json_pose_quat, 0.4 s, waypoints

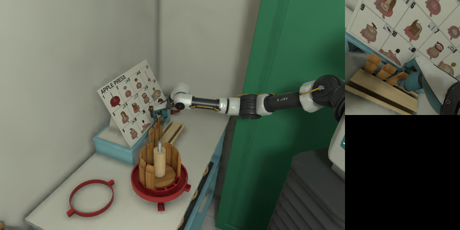R 461 -682 968, 0 0 -100, 76 -65 0, 6, tips 15 36 125, 24 57 126, 6 58 125, -10 40 61, -20 37 57. Base. Camera 729 379 1727, -25 -80 -55, -96 28 3
{"arm": {"position": [0.461, -0.682, 0.968], "rotation": [0.002, -0.908, -0.418, 0.000], "gripper": 0.006, "thumb": [0.015, 0.036, 0.125], "index": [0.024, 0.057, 0.126], "middle": [0.006, 0.058, 0.125], "ring": [-0.010, 0.040, 0.061], "little": [-0.020, 0.037, 0.057]}, "base": [0.000, 0.000, 0.000]}

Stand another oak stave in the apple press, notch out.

{"arm": {"position": [0.444, -0.642, 1.014], "rotation": [0.007, -0.913, -0.407, 0.033], "gripper": 0.000, "thumb": [0.018, 0.061, 0.115], "index": [0.021, 0.045, 0.121], "middle": [0.005, 0.048, 0.120], "little": [-0.019, 0.037, 0.057]}}
